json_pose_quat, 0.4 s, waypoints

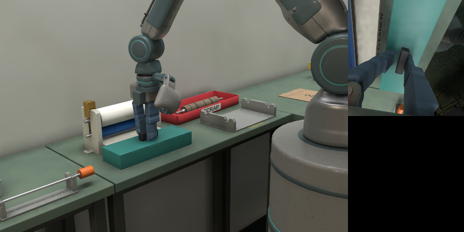R 503 164 56, 0 1 -100, -100 1 0, 26. Base. Camera -365 861 454, 71 -64 -30, -68 -73 -3
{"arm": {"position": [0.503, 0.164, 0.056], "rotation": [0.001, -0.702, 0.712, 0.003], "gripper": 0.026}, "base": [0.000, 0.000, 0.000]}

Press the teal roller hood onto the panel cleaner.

{"arm": {"position": [0.503, 0.164, 0.061], "gripper": 0.008}}
